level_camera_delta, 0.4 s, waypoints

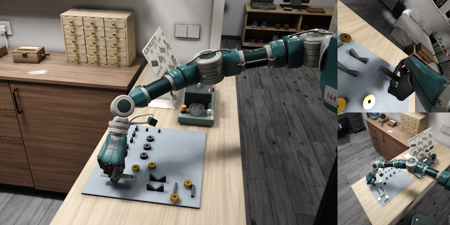R -143 664 762, -2 100 -1, -20 -1 -98, 8, tips 18 31 106, 18 62 108, 6 45 63, -10 42 56, -22 42 51. Base. Camera 695, 1 49 87, 100 -2 0

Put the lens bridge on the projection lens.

R500487500500500500492t500503498i500495498m500500500r500500500l501500500 B500500500
